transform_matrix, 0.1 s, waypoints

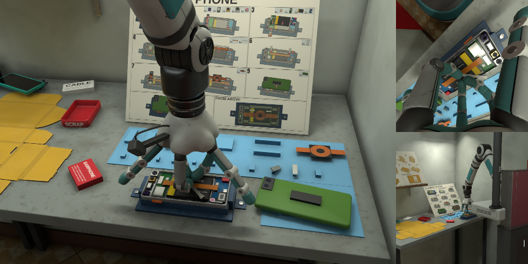R 516 -45 33, -6 -1 -100, 98 17 -6, 8, tips 0 -12 132, 113 -37 129, 7 9 132, -7 10 132, -112 -37 129. Base. Camera 81 -281 485, 74 37 -57, 42 -91 -4
matrix: -0.173 0.983 -0.057 0.516 0.985 0.173 -0.012 -0.045 -0.002 -0.059 -0.998 0.033; gripper: 0.008; thumb: 0.000 -0.012 0.132; index: 0.113 -0.037 0.129; middle: 0.007 0.009 0.132; ring: -0.007 0.010 0.132; little: -0.112 -0.037 0.129
base: 0.000 0.000 0.000

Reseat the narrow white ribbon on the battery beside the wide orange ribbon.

matrix: -0.165 0.984 -0.060 0.515 0.986 0.165 -0.006 -0.045 0.004 -0.061 -0.998 0.034; thumb: 0.000 -0.011 0.132; index: 0.112 -0.037 0.129; middle: 0.007 0.010 0.132; ring: -0.008 0.010 0.132; little: -0.112 -0.036 0.129
